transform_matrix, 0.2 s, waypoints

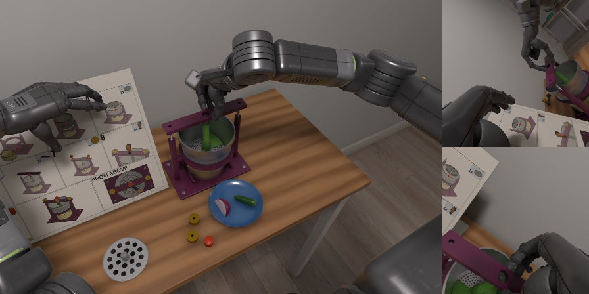R 536 58 210, 4 3 -100, 100 0 4, 25, tips 16 25 124, 24 64 126, 7 64 125, -10 43 55, -22 42 51. L 563 334 259, 32 -39 -87, -18 87 -45, 96, tips 15 12 123, 21 -106 124, 4 -106 125, -13 -107 122, -28 -104 102. Base. Camera 73 301 666, 57 -34 -75, -48 -87 2
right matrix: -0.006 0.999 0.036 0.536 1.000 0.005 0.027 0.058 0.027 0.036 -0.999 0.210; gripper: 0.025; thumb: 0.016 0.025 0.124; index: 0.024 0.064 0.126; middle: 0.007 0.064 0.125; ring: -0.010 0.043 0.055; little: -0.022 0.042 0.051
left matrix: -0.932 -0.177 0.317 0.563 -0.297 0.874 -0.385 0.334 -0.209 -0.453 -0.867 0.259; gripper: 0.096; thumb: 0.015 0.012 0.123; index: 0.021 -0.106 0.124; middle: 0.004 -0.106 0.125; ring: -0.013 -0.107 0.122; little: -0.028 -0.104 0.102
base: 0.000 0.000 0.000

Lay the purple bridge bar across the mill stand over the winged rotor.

right matrix: -0.006 0.999 0.033 0.536 0.999 0.005 0.032 0.059 0.032 0.033 -0.999 0.204; gripper: 0.010; thumb: 0.018 0.043 0.119; index: 0.023 0.055 0.123; middle: 0.006 0.057 0.122; ring: -0.011 0.044 0.055; little: -0.021 0.042 0.051
left matrix: -0.932 -0.177 0.317 0.563 -0.296 0.874 -0.384 0.334 -0.209 -0.452 -0.867 0.259
